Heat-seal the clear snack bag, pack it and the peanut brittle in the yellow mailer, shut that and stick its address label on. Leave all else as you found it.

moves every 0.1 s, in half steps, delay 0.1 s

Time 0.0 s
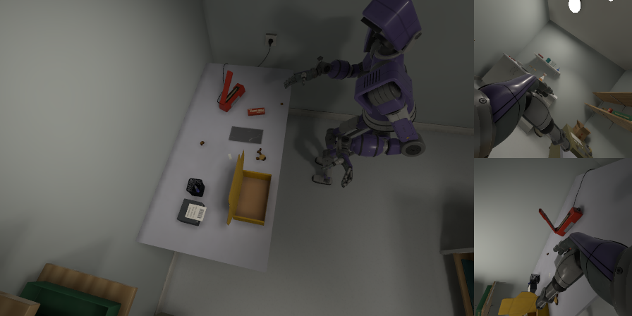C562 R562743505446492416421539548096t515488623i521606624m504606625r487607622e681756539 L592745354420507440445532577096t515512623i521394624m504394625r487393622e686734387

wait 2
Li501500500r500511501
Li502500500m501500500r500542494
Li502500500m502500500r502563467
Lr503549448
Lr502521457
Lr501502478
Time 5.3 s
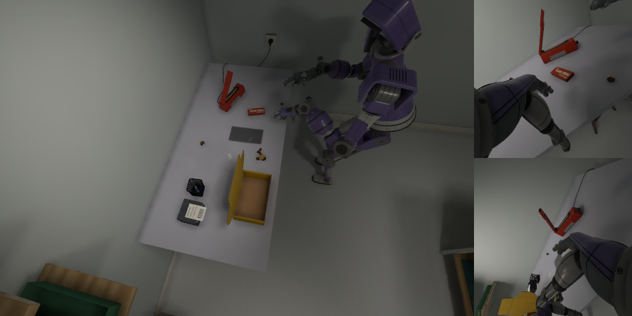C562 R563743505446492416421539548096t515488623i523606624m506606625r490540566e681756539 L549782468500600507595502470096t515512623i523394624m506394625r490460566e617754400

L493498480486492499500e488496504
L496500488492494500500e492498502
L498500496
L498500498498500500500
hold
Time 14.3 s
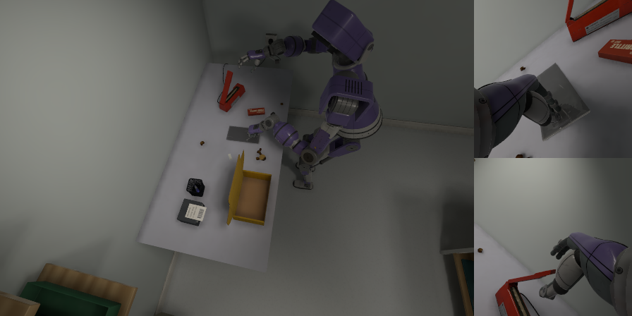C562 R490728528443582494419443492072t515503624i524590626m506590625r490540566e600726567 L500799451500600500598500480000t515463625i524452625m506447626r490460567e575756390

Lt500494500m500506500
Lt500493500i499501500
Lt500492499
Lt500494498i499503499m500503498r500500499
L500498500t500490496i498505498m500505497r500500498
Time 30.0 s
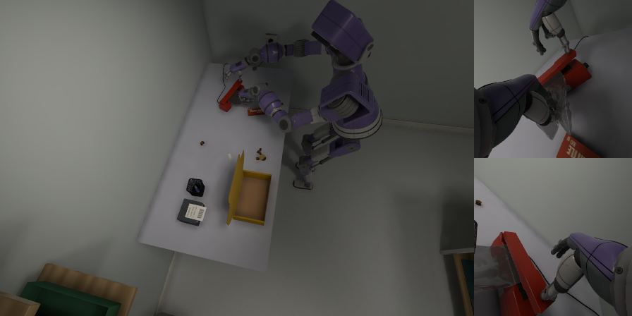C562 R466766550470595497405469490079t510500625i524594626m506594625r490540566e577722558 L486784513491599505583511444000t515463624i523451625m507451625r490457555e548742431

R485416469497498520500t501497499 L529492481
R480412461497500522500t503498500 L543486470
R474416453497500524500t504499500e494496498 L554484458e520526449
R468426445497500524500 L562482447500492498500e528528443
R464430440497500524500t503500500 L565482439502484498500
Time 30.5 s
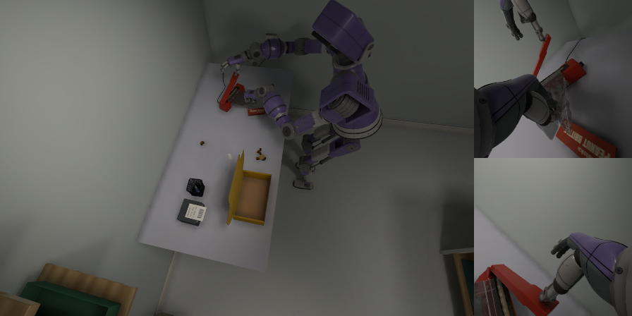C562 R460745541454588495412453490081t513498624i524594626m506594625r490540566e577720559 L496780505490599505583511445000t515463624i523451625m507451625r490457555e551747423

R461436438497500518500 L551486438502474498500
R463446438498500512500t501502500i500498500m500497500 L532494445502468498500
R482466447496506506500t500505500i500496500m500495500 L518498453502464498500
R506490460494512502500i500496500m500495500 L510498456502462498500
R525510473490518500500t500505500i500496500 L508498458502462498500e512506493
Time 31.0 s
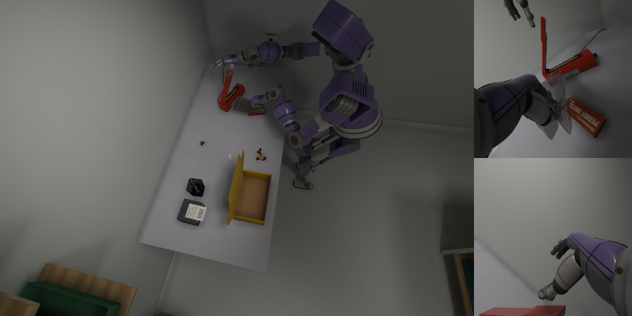C562 R452731525444582494418443494074t515502624i524591626m506590625r490540566e569722551 L506777490490599505595511470000t515463624i523451625m507451625r490457555e562754414

R537522484490520498500t500509500i500496500m500495499r500500499 L508500460502462498500e498500488
R541528486490518498500t500501500i500499500m500499500 L506500458502464498500e506502492
R541526486490518498500t500499500m500501500 L506498458502464498500e518506499
R541528488490520496500 L508498458502464498500e520508503
R541526488490520496500 L508498458502464498500e520508503
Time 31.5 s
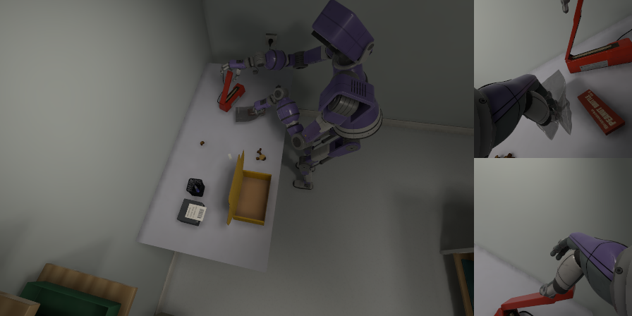C562 R464737520444583496418446516068t515506625i524589626m506588625r490540566e577736544 L509776478490599505599510508000t515463624i523451625m507451625r490457555e567756412

R541528486490518496500 L508500456502462498500e520508503
R541526486490518498500 L508498456502462498500
R543530486490520498500 L508498452502462498500
R541526488490520498500 L508496452502464500500
R541526486490518496500 L508498446502464498500e528508503
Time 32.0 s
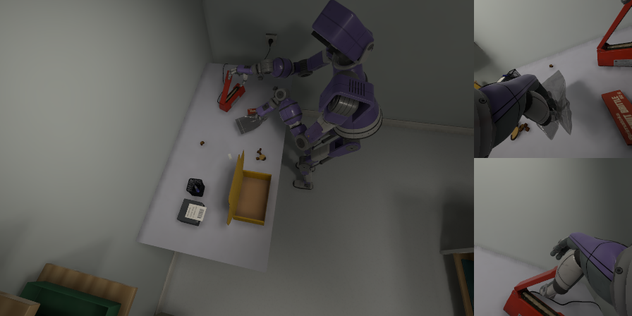C562 R475744517446584498421450536068t515505625i524589626m506588625r490540566e585746536 L511775465489599504590508542000t515463624i523451625m507451625r490457555e572758412

R539524488490518496500 L508498446502464498500
R537526488490518496500 L510498444502464498500
R535526487490520496500 L510496442502464498500
R535526487490520498500e523520471 L509496434502462498500e524504497
R535526487490518498500e523518475 L511496432502462500500e540506510
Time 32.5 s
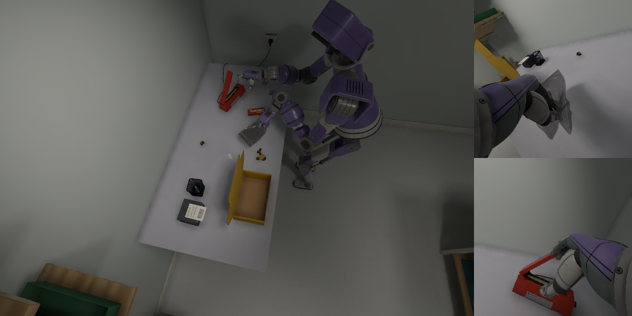C562 R485751513448585499428457554068t515505625i524589626m506588625r490540566e591752528 L513774449490599504571505570000t515463624i523451625m507451625r490457555e579759412

R532528489490518496500e521516471 L511496426502462500500e549506516
R530526489490520496500e519516469 L511494420502464498500e547506516
R528526489490520498500e515510481 L508494408502464500500e536504503
R528528489490520496500e512506493 L504496400502464502500e526504489
R528524491490520496500e510506492 L498496396504468504500
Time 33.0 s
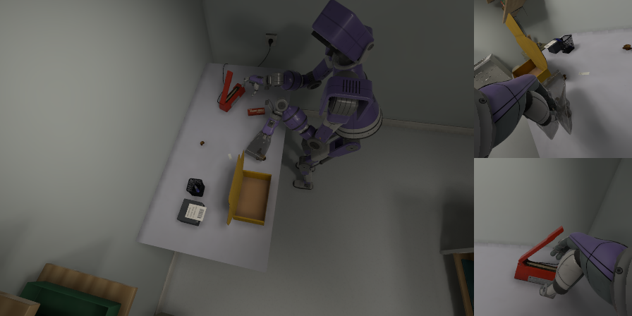C562 R494758511451587500438465570068t515505625i524589626m506588625r490540566e596755523 L516772427488599503544502590000t515463624i523451625m507451625r490457555e589761413

R526526489488520496500e508504492 L492496394504474506500
R524526489490518498500e506502496 L484498393502480508500
R522524491490518498500e506504492 L482498395502486510500
R522526493490518496500e504504492 L480498395504488512500
R522526493490520496500e500500498 L478498393504488512500
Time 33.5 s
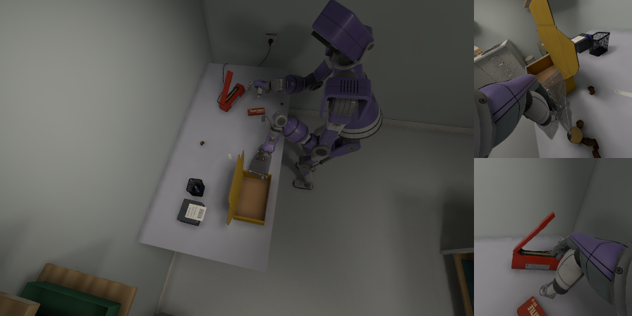C562 R501764508453588500451474583068t515505625i524589626m506588625r490540566e598756521 L512772398480598505526501596000t515463624i523451625m507451625r490457555e592760402

R520526493490520496500e496498504 L478498393502488510500e502492446
R518526493490518496500e496498504 L480500397502488510500e502490448
R518526493490518498500e500502492 L478500397502488512500e502490458
R518524493488520498500e505506480 L478500397502488512500e497490464
R518524493488520496500 L478506401504488510500e495492470
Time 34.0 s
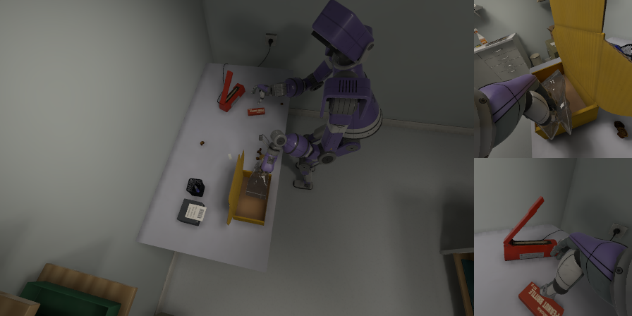C562 R506771506455589499466484593068t515505625i524589626m506588625r490540566e598757519 L505771369470595504515500599000t515463624i523451625m507451625r490457555e593758389

R518524493490518496500 L478518413504490508500e497492476
R518526493490518498500 L479536437502492506500
R518526495490520498500 L482552463500494504500
R520526495490520496500 L485562487
R518524493490518496500 L486564499498500502500
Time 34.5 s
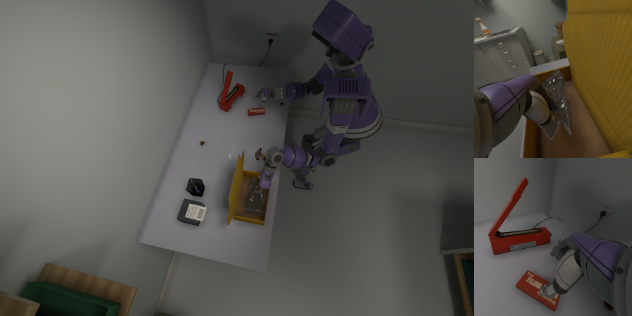C562 R511778505458591498482493598068t515505625i524589626m506588625r490540566e600758514 L500780354465594504509499600000t515463624i523451625m507451625r490457555e592757386

R516522493490516498500 L486566505
R514520495492516498500 L486566505
R508510498 L488552504e496502504
L492540504
L496522502
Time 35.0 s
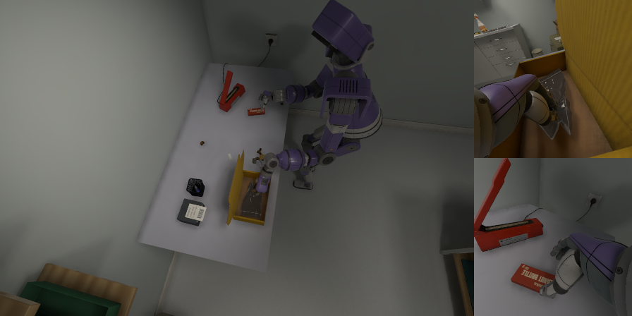C562 R514782504459591498494500600068t515505625i524589626m506588625r490540566e602759508 L497796355464593504509500600000t515463624i523451625m507451625r490457555e591758390

hold
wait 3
L502500500
L504498498
L504498496
hold
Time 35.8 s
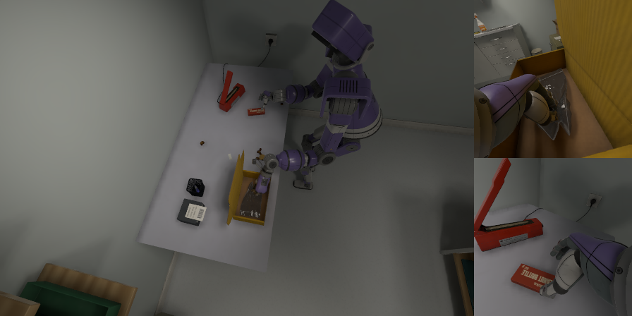C562 R514782504459591498493500600068t515505625i524589626m506588625r490540566e602759508 L497797355464593504509500600000t515463624i523451625m507451625r490457555e592758390

hold
Lm499506497
Lt501489496i499505498m499503498r500500501
Lt500498499i500496500m500494500r500501505
Lt500506500i501486501m500487501r500503507
Lt500509500i500486500m500486501r500501506
Lt500509501i500489500r500501506
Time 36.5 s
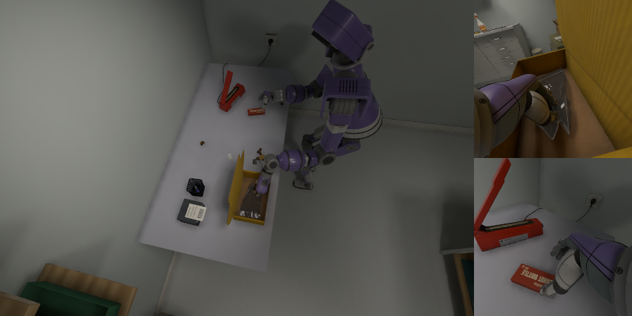C562 R514782504459591498493500600068t515505625i524589626m506588625r490540566e602759508 L497797355464593504509500600002t515462624i524446625m506445625r490459560e592758390

Lt500504500
hold
hold
L504488500t500505500i500495500m500495500
L506470498
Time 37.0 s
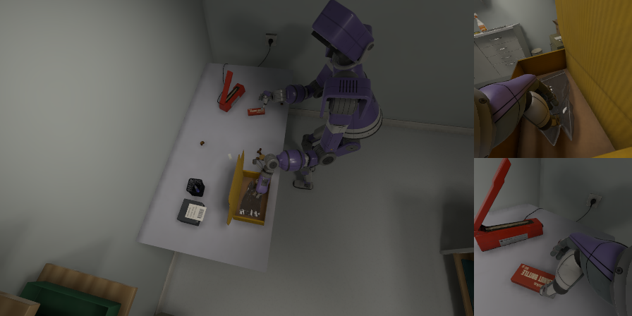C562 R514782504459591498493500600068t515505625i524589626m506588625r490540566e602759508 L497797355464593504509500600020t515471624i524435625m506436625r490460566e592758390

L512448496
L516428497i500499500
L518420497
L518418495e497494478
L514432495e495492478
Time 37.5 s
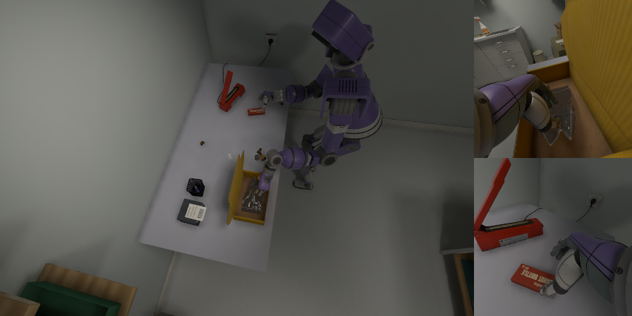C562 R514782504459591498493500600068t515505625i524589626m506588625r490540566e602759508 L500782354464593504509500600030t515475624i524431625m506431625r490460566e593757388

R500500498 L510450498e495494484
L506472498
hold
L500498500
hold
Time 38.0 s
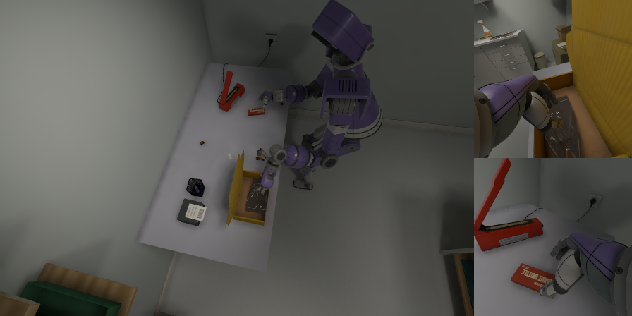C562 R514782503459591498493500600068t515505625i524589626m506588625r490540566e602759508 L503771353464593504509500600030t515475624i524431625m506431625r490460566e592756384

hold
hold
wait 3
R494514500t500501500m500499500
R486528499t500506500i500498500m500497500
R478542499t500501500i500499500m500499500
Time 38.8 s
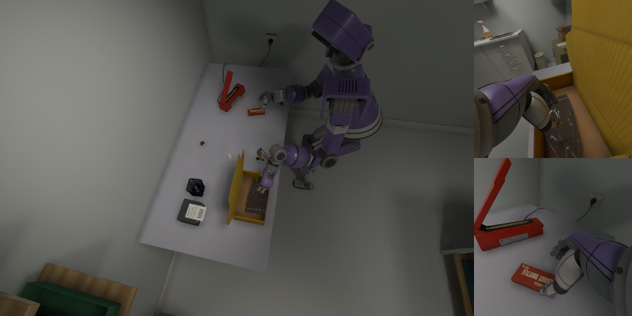C562 R514783503459591498493500600068t515505625i524589626m506588625r490540566e602759508 L503771354464593504509500600030t515475624i524431625m506431625r490460566e592756384

R472552499
R474552499e484496497
R480542499e486496501
R484536499
R488526500
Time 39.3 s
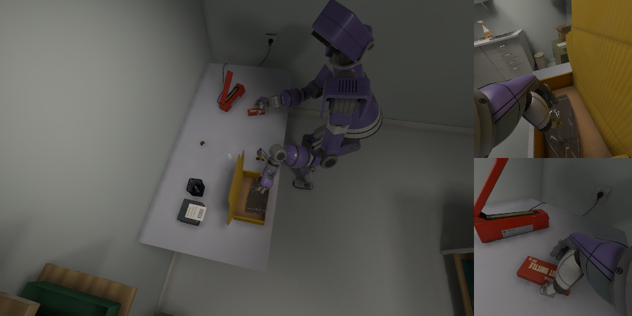C562 R507796503459591498493500600065t515507625i524588626m506587625r490540566e598758507 L503771354464593504509500600030t515475624i524431625m506431625r490460566e592756384

R494514500
hold
R500500500500502500500
Rt500502500i500498500m500497500
Rt500504500i500496500m500495500
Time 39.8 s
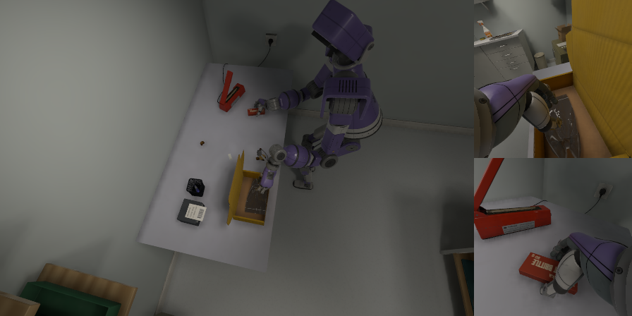C562 R506799503459591498494500600065t515507625i524587626m506587625r490540566e597758506 L503771354464593504509500600030t515475624i524431625m506431625r490460566e592756384

Rt500504500i500496500m500495500
Rt500504500i500496500m500495500
Rt500504500i500496500m500495500
Rt500504500i500495500m500495500
Rt500504500i500495500m500495500
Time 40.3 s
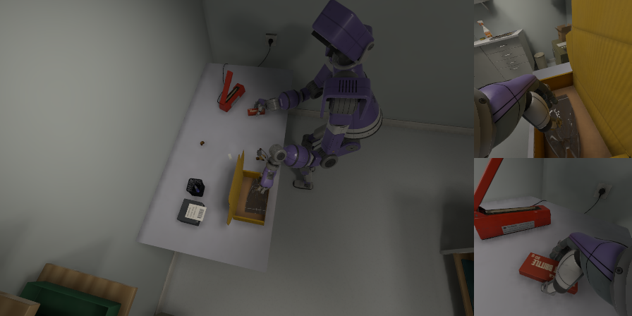C562 R506799503459591498494500600052t515513625i524581626m506579625r490540566e597758506 L503771354464593504509500600030t515475624i524431625m506431625r490460566e592756384

Rt500504500i500495500m500495500
Rt500499500i500494500m500501500
Ri500494500m500501500
Rt500505500i500499500m500498500
Rt500513499i499498499m500494499r500500498
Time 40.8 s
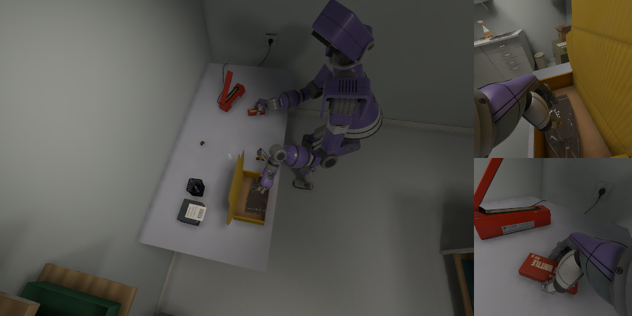C562 R506799503459591498494500600049t515512625i524574626m506577625r490540566e597758506 L503771354464593504509500600030t515475624i524431625m506431625r490460566e592756384

Rt501518497i499495498m500492498r500500497
Rr500500497
Ri499491499m500492498r500500497
Rr500500497
hold
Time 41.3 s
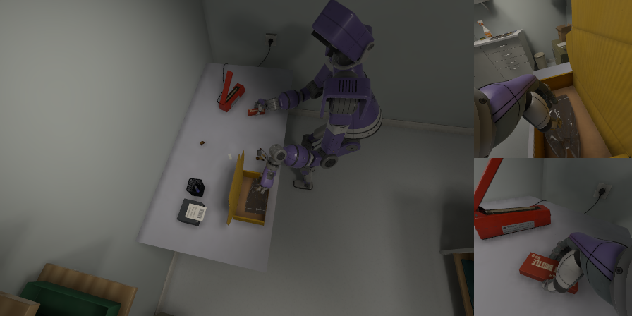C562 R506799503459591498494500600045t515516624i523576625m506576625r490540561e597758506 L503771354464593504509500600030t515475624i524431625m506431625r490460566e592756384

Rt501515498i500492499r500501497
hold
R500498500 L498498500
R502484500r500501498 L496486506498504500500
R506464498 L493470516496510500500
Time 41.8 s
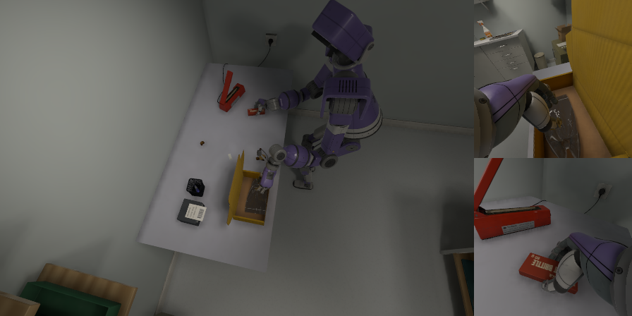C562 R506798503459591498494500600045t515515624i524575625m506575625r490541558e597758506 L502770354464593504510500599030t515475624i524431625m506431625r490460566e591756384

R508440496500496500500 L491446528494518500500
R508426496500492500500r500501499e498500512 L487428535494524502500
R502430492500482500500e497498522 L482414543492530502500
R496446488500472500500e499498528 L480410545490530500500
R493462486500464500500 L480408545490532500500
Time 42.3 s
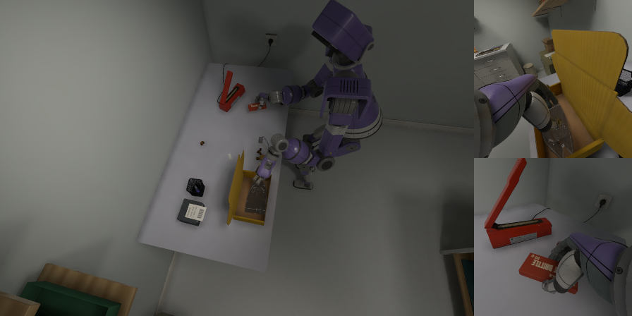C562 R507781501460591493481500598045t515515624i524575625m506575625r490543556e598758510 L498750364465593505532508594030t515475624i524431625m506431625r490460566e583753378

R491478488500464500500 L482412545492532500500
R489482488500464500500 L482408545492530502500e433468471
R489484488500466500500e494492544 L482412543492528500500e429462471
R490488490500472500500e492490540 L485428535494526500500e444454460
R492490492498478500500 L487444529494520502500e472424415
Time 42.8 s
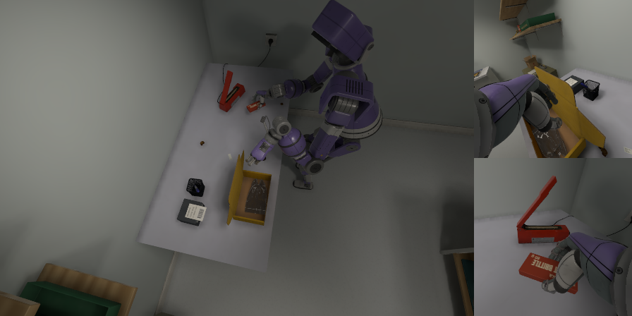C562 R505777497464591482454499589045t515515624i524575625m506575625r490543556e597757518 L494729375466594506554514583030t515475624i524431625m506431625r490460566e569746372

R492490490498480500500 L489454528496518502500e482414409
R492488490500480500500 L489454530496518500500e475418433
R489484486500472500500 L480446545494524500500e462416450
R481478481500466500500 L473442561492532502500e454406458
R475470471500466500500 L471452573490536502500e453408470
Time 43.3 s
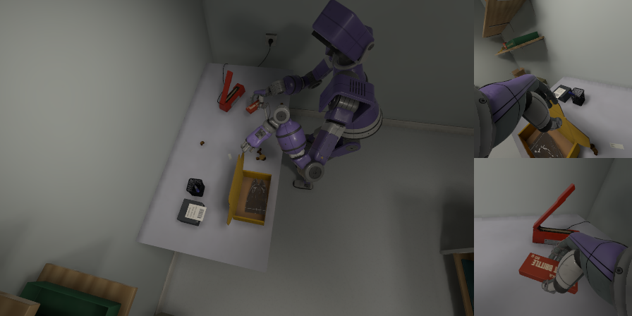C562 R502773493469591474435500576045t515515624i524575625m506575625r490543556e596755524 L490715385467594507570519569030t515475624i524431625m506431625r490460566e561725354

R474464463500468500500 L469468579490536500500e455426486
R475466467498476500500 L467488583492534500500e453460514
R483478477498484500500 L464504589492534502500e450500538
R490488490 L462512589492532502500e452518548
L467512583494530502500
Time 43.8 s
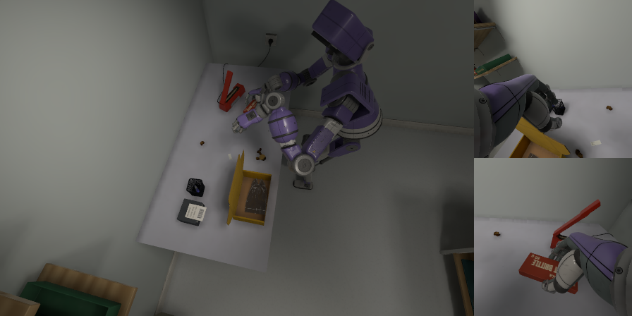C562 R497766486476591467419500559045t515515624i524575625m506575625r490543556e587751526 L480711408470595507588525539030t515475624i524431625m506431625r490460566e545712357

R500496500500498502500 L475508563496522502500
Rt502516498 L484508539496514502500
R502500500500500500500 L493504518
hold
hold
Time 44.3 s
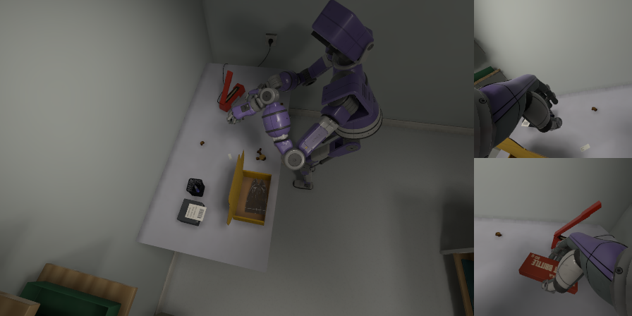C562 R497766486476591467419500559045t516516624i524575625m506575625r490543556e587751526 L477713418470595508592527528030t515475624i524431625m506431625r490460566e540714363

hold
B499501500
B498504500
B497507500
L500500498 B496510501
B495512501
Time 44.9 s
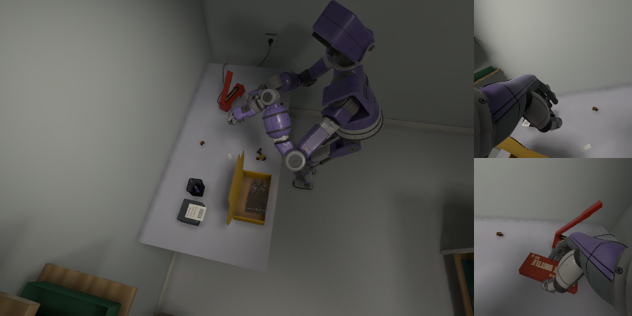C562 R497766483476591467419500559045t516516624i524575625m506575625r490543556e588751523 L477713415470595508592527528030t515475624i524431625m506431625r490460566e541714360

B494515501
B493517501
B492519501
B492521501
B491524501
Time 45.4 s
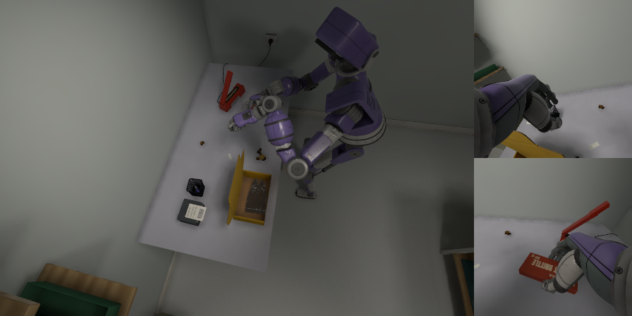C562 R499766472476591467419500558045t516516624i524575625m506575625r490543556e589751513 L479713405470595508592527528030t515475624i524431625m506431625r490460566e542714349

B489526501
B488528501
B487531501
B487532502
B487533502
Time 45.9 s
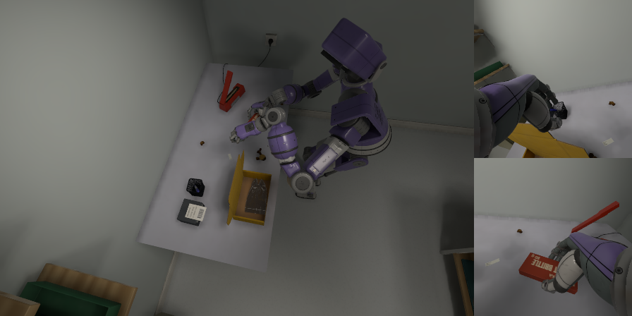C562 R501766457476591467419500558045t516516624i524575625m506575625r490543556e590751500 L481713389470595508592527529030t515475624i524431625m506431625r490460566e545714336

B486534502
B485536502
B485537502
B484538501
B484538501
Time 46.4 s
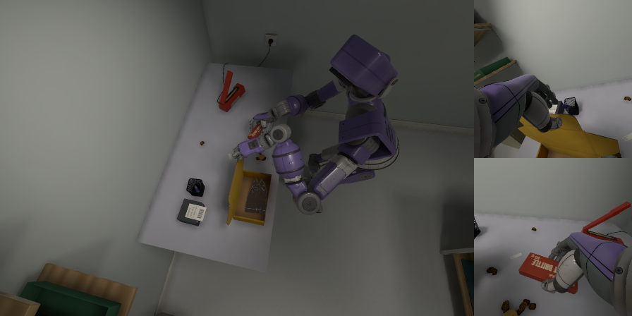C562 R504766433476591467418500557045t516516624i524575625m506575625r490543556e593751475 L485713365470595507592527530030t515475624i524431625m506431625r490460566e549714311

B484539502
B484540502
B484540502
B484540502
B483539502
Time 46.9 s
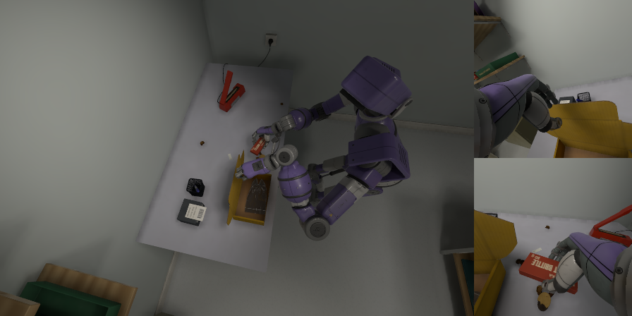C562 R507766409477591466418500557045t516516624i524575626m506575625r490543556e596751451 L488713341470595507591527530030t515475624i524431625m506431625r490460566e553714287

B483540502
B484539502
L500500500 B484539502
B484538502
B485537502
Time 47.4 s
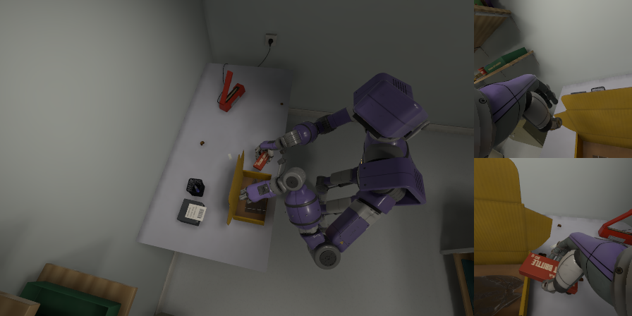C562 R510766388477591466417500556045t516516624i524575625m506575625r490543556e599751433 L492713320470595507591527531030t515475624i524431625m506431625r490460566e557714269

B485536502
B486535502
B486533501
B487532501
B488530502
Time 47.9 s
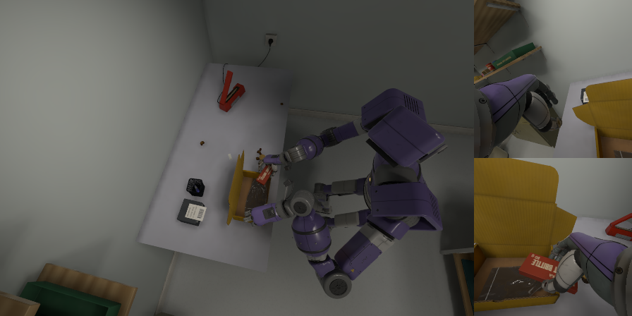C562 R514766365477591466417500556045t516516624i524575626m506575625r490543556e603751409 L496713297470595507591527531030t515475624i524431625m506431625r490460566e562714244

B489528502
B489526501
B490524501
B491521501
B492519501
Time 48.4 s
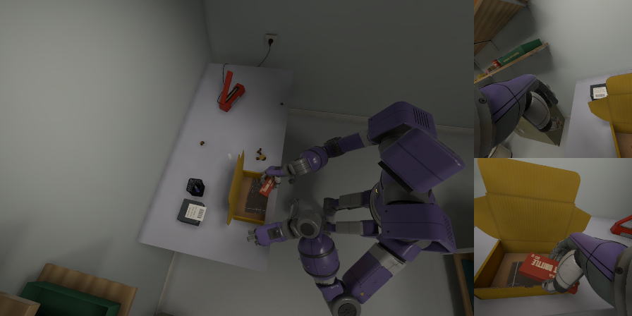C562 R516765351477591466417500555045t516516624i524575626m506575625r490543556e605751396 L499713283469595507591527532030t515475624i524431625m506431625r490460566e564714231

B493517501
B494514501
B495512500
B497509500
B498506500
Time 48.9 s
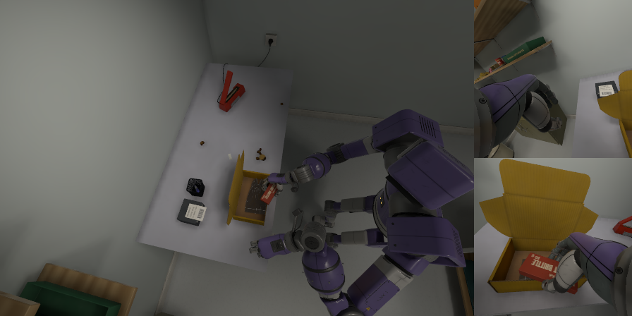C562 R518765342477591466417500555045t516516624i524575625m506575625r490543556e606751386 L501713274469595507591527532030t515475624i524431625m506431625r490460566e566714221

B498504501
hold
hold
hold
hold
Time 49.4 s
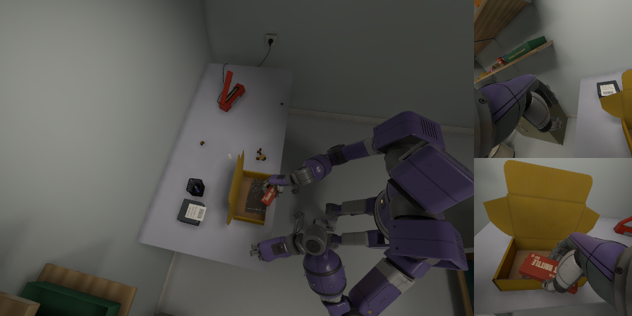C562 R518766341477591466416500555045t516516624i524575625m506575625r490543556e606751385 L501713272469595506591527532030t515475624i524431625m506431625r490460566e567714220

hold
hold
R484502497500492500500 L495500514498504500500
R464508497500484500500 L489502532498508500500
R442514494500476500500 L478504555496512500500
R428518491500468500500 L471506571494516500500
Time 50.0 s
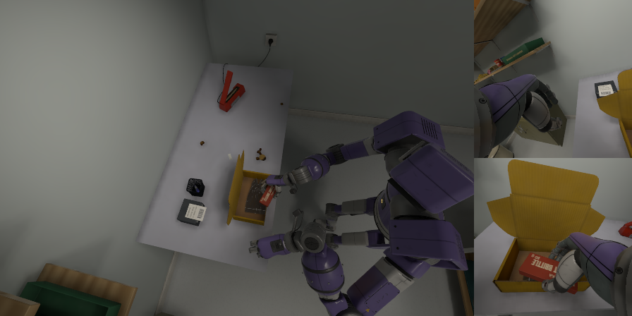C562 R514766340480591465413500550045t516516624i524575626m506575625r490543556e604750385 L500713275470595507592527529030t515475624i524431625m506431625r490460566e565714222

R424526491500466500500 L467504583494518500500
R424536491500466500500 L464506591494520500500
R440552494500474500500 L464506593494520502500
R460568496500484502500 L466506593494522502500
R480576499 L466504591494522500500e469488561
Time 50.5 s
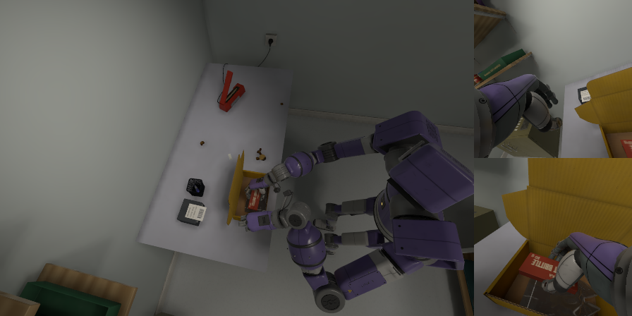C562 R496776337491592461403501523045t516516624i524575626m506575625r490543556e591742384 L491714298471596506595528512030t515475624i524431625m506431625r490460566e554715239

R490578500 L464504593494522500500
R496566502500500500500 L464504595496520502500
R498550500 L464506593496520502500
R498534500 L468506585494520500500
R500528500 L471506575496518500500
